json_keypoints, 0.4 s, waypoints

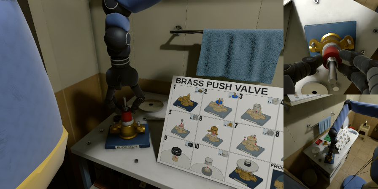R 609 15 940, 14 4 -99, -24 97 1, 29, tips 0 -26 176, 15 25 178, -15 25 178. Camera 69 -281 1276, 84 36 -42, 37 -93 -4
{"arm": {"points": [592.5, 10.0, 1059.2, 614.6, -8.8, 940.2, 602.8, 38.5, 940.5], "thumb": [0.0, -26.0, 175.8], "index": [15.2, 25.3, 177.6], "middle": [-15.2, 25.0, 177.6]}}

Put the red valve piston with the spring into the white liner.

{"arm": {"points": [602.0, 12.8, 1056.9, 614.7, -0.7, 937.1, 606.5, 32.2, 937.3], "thumb": [0.0, -8.3, 169.3], "index": [15.2, 10.6, 172.9], "middle": [-15.2, 10.4, 172.8]}}
